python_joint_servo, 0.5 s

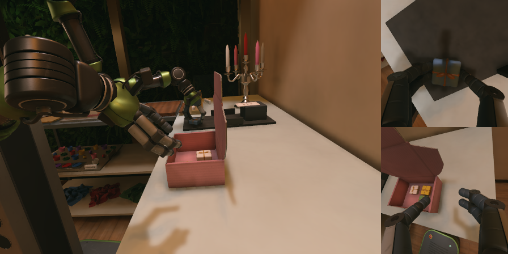R joints 19 2 106 69 -100 58, 557 -196 185, 60 39 -70, 32 -92 -23, 54, tips 0 -36 145, 12 35 146, -12 35 146. L joints 27 6 91 23 -67 120, 525 428 39, 2 22 -98, 90 -43 -8, 48, tips 0 36 145, 12 -30 146, -12 -30 147. Torso joints 740. Base. Camera 671 -584 331, -16 94 -31, 99 14 -8
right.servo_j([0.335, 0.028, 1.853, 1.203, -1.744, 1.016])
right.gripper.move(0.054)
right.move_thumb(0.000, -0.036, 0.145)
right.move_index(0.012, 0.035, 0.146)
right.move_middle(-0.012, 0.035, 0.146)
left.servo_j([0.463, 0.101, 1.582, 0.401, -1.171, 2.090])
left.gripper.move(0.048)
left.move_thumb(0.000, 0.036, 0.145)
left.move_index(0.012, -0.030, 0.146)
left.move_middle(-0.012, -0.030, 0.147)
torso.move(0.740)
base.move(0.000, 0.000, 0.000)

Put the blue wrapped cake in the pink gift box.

right.gripper.move(0.055)
right.move_index(0.012, 0.036, 0.146)
right.move_middle(-0.012, 0.035, 0.147)
left.servo_j([0.398, 0.067, 1.862, 0.403, -1.420, 2.129])
left.gripper.move(0.033)
left.move_thumb(0.000, 0.030, 0.144)
left.move_index(0.012, -0.026, 0.146)
left.move_middle(-0.012, -0.025, 0.146)
